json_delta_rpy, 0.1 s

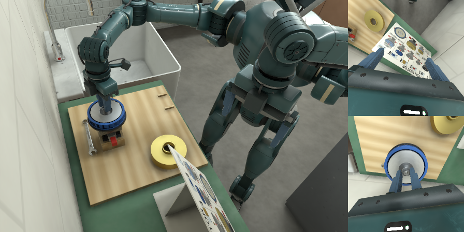R 545 -298 205, 0 1 -100, 6 100 1, 21. L 471 134 413, 0 0 -100, 0 100 0, 110. Base. Camera 866 233 839, -52 -40 -75, -66 74 6

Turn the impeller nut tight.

{"right": {"position": {"x": 0.1, "y": 0.1, "z": 0.4}, "rotation": {"roll": 0.1, "pitch": 0.1, "yaw": 11.5}}}
